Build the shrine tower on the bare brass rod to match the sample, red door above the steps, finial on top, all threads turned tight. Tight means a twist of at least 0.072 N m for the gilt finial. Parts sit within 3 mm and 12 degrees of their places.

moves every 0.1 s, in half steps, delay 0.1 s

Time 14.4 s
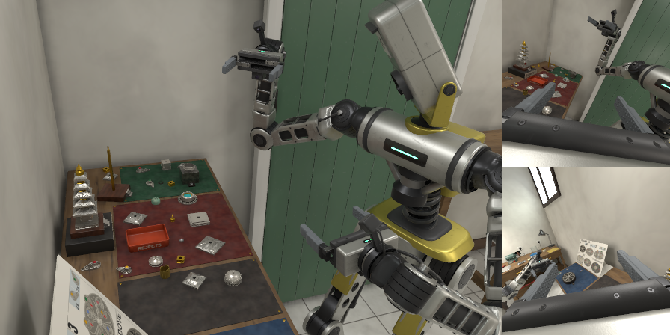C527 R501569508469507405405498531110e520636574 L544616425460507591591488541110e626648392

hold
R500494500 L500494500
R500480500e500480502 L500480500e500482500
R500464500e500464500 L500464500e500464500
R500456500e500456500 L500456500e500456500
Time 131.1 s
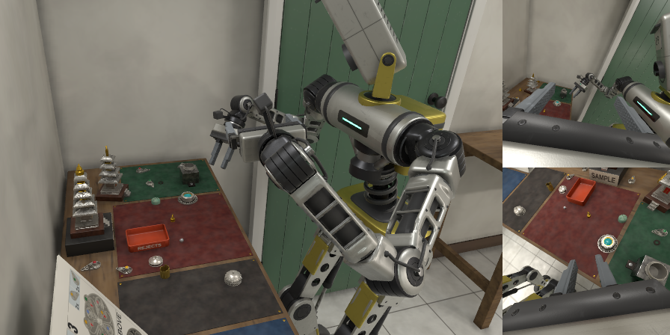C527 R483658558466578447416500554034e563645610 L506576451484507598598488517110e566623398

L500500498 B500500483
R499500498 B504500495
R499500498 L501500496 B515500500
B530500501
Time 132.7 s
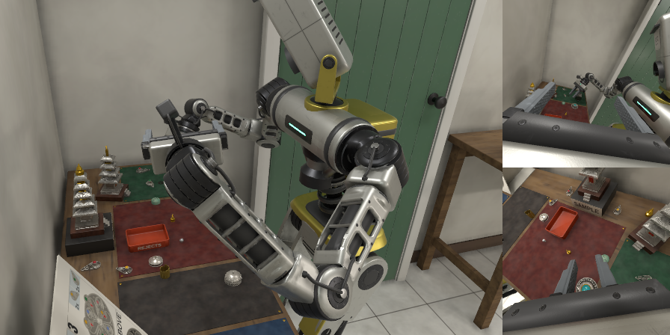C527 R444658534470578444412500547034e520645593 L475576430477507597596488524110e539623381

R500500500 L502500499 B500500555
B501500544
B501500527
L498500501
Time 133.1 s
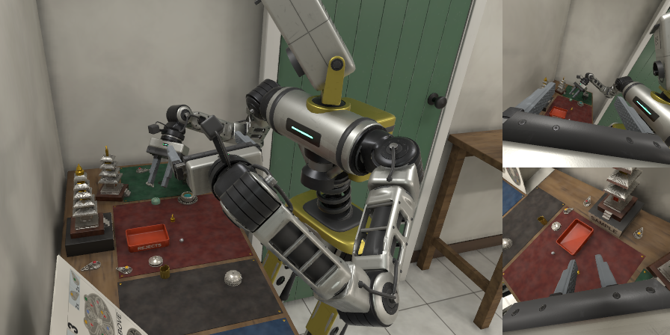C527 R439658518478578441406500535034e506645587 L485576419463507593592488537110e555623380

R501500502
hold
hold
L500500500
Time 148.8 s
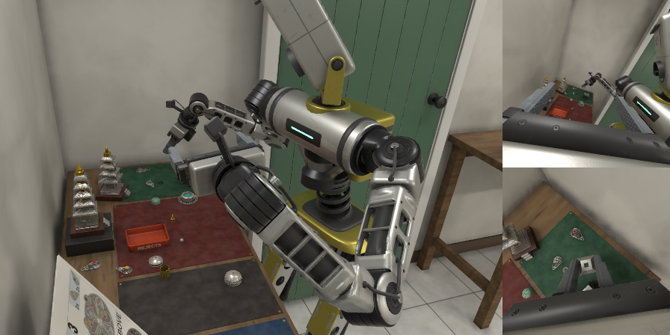C527 R432661588449585513525500597029e524641590 L484576419464507593592488537110e555623380

R441454425500484500500
R441454425498486500500
R441456425498486500500
R441456425500484500500
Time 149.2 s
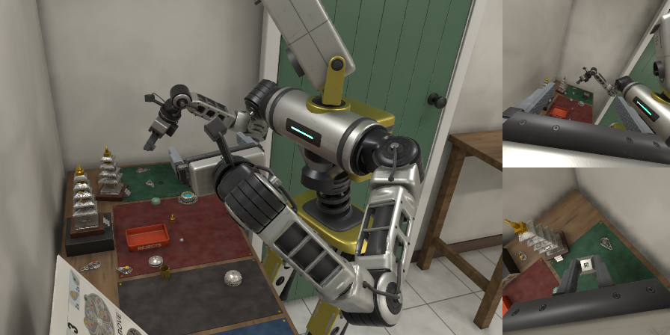C527 R419651571448585507514500599029e504636594 L484576419464507593592488537110e555623380

R442456427500484500500
R446456430500486500500
R455464443500490502500
R469476461498492501500
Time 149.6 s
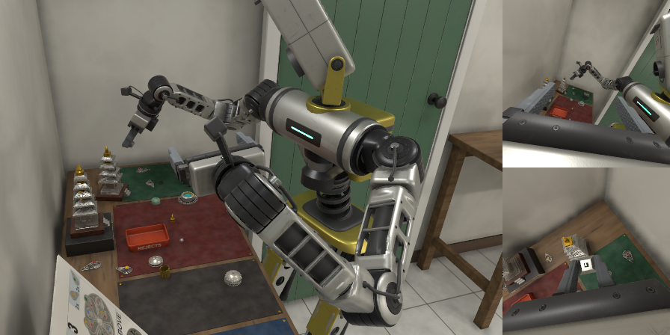C527 R407641556448585503503499600029e485626594 L484576419464507593592488537110e555623380

R483486477
R492494490500498500500
R497498495500498500500
hold
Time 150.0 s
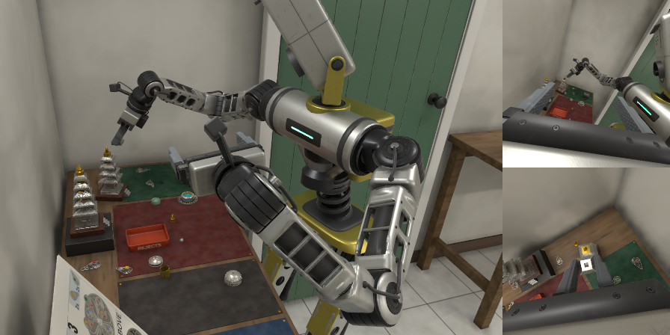C527 R403639551447585500500500600029e482623594 L484576419464507593592488537110e555623380

hold
hold
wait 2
R489500501
R479500501
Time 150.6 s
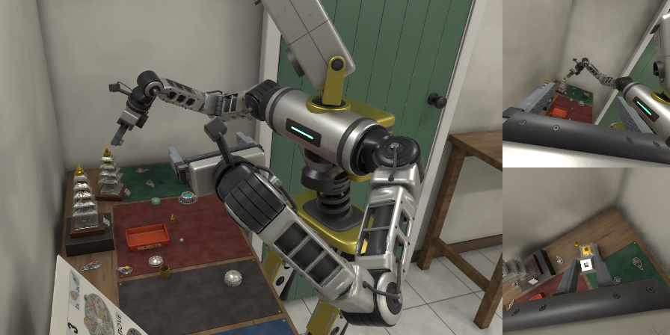C527 R403639551447585500500500600029e481622594 L484576419464507593592488537110e555623380

R469502500502502499500
R463502501
R468504502500502498500
R479506501
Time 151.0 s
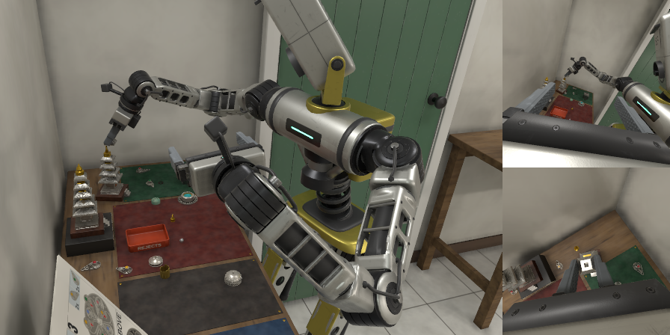C527 R396639551448586501501499600029e476616593 L484576419464507593592488537110e555623380

R490508499
R498510500
R502514500
R502516500
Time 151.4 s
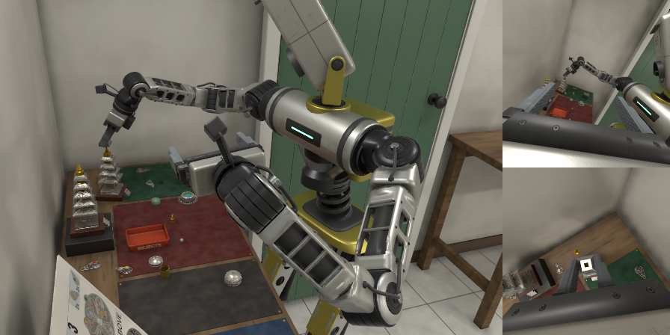C527 R394641551449586502501499600029e476616593 L484576419464507593592488537110e555623380

R500518500
R500518500
R500518500
R500514500e503496503
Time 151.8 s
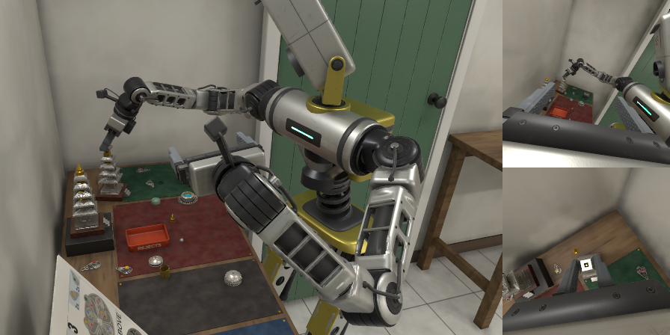C527 R394645551449586501501499600029e477618593 L484576419464507593592488537110e555623380

R500510500
hold
hold
hold
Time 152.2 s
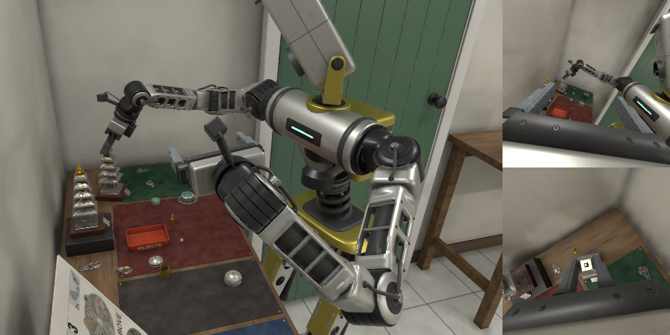C527 R394647551449586502501499600029e478617594 L484576419464507593592488537110e555623380

R500500500500500500517
hold
hold
hold
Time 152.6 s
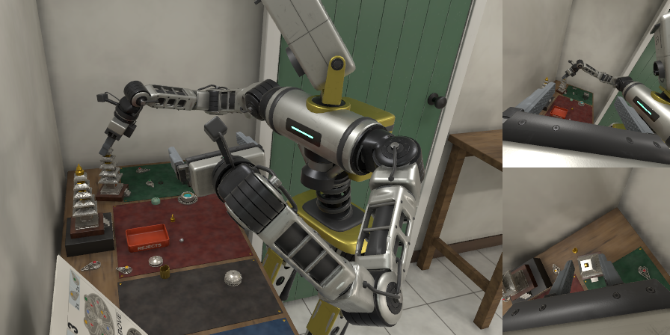C527 R394647551449586502501499600046e478617594 L484576419464507593592488537110e555623380

R500494500
R500480500500500498500
R502468500501500494500
R506462500500500485500
R508460500498500477500
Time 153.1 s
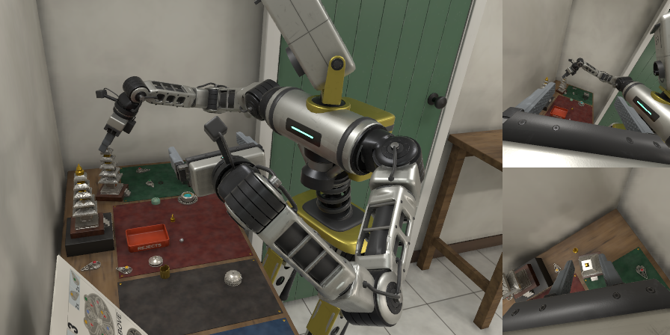C527 R395642551452588502501499600046e475613593 L484576419464507593592488537110e555623380

R511462499498500475500
R511468499499500479500
R506476500500500485500
R504486501500500492500
